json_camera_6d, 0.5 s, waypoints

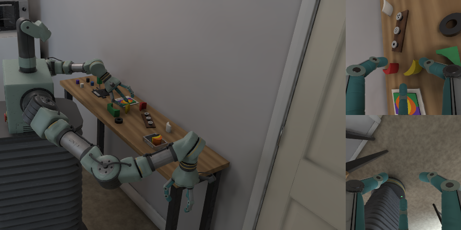R 31 305 1342, -13 87 48, -60 32 -74, 70, tips 0 -43 147, 38 22 147, -37 22 147. L -256 -82 2067, 65 74 19, -56 63 -54, 70, tips 0 43 146, 38 -21 147, -37 -22 147. Base. Camera 971, 11 -88 -46
{"right": {"position": [0.031, 0.305, 1.342], "rotation": [0.793, 0.381, -0.475, -0.595, 0.322, -0.736], "gripper": 0.070, "thumb": [0.000, -0.043, 0.147], "index": [0.038, 0.022, 0.147], "middle": [-0.037, 0.022, 0.147]}, "left": {"position": [-0.256, -0.082, 2.067], "rotation": [0.522, -0.243, -0.817, -0.557, 0.629, -0.543], "gripper": 0.070, "thumb": [0.000, 0.043, 0.146], "index": [0.038, -0.021, 0.147], "middle": [-0.037, -0.022, 0.147]}, "base": [0.000, 0.000, 0.000]}

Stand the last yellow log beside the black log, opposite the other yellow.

{"right": {"position": [0.031, 0.305, 1.342], "rotation": [0.792, 0.384, -0.474, -0.596, 0.325, -0.734], "gripper": 0.070, "thumb": [0.000, -0.043, 0.147], "index": [0.037, 0.021, 0.147], "middle": [-0.038, 0.022, 0.147]}, "left": {"position": [-0.240, -0.059, 2.074], "rotation": [0.522, -0.242, -0.817, -0.556, 0.630, -0.542], "gripper": 0.070, "thumb": [0.000, 0.043, 0.147], "index": [0.038, -0.022, 0.146], "middle": [-0.037, -0.022, 0.147]}, "base": [0.000, -0.001, -0.001]}
